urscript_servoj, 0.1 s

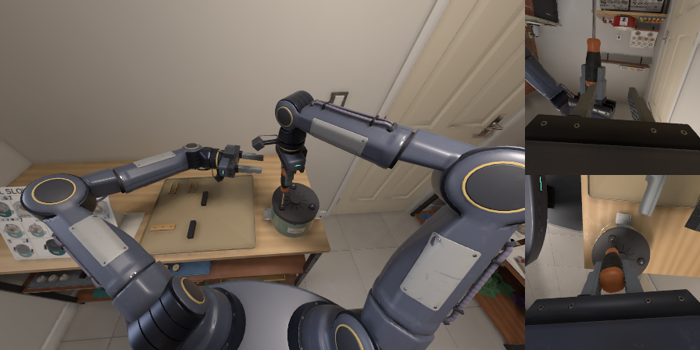R joints -11 31 38 83 -33 89 -58, 425 -25 1180, 0 -2 -100, 94 34 0, 28. L joints 51 48 66 99 30 55 75, 468 67 1189, 0 -100 -5, 100 0 0, 48. Torso joints 579. Base. Camera 51 10 1592, 67 7 -74, 11 -99 0
servoj([-0.1901, 0.5446, 0.6568, 1.4439, -0.5714, 1.5505, -1.0067]) # right
rq_move(189) # right
servoj([0.8941, 0.8397, 1.1450, 1.7319, 0.5210, 0.9664, 1.3157]) # left
rq_move(143) # left
set_torso([0.579])
set_base([0.000, 0.000, 0.0000])

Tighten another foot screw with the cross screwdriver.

servoj([-0.2434, 0.5304, 0.5655, 1.4429, -0.5291, 1.5316, -0.6306]) # right
rq_move(212) # right
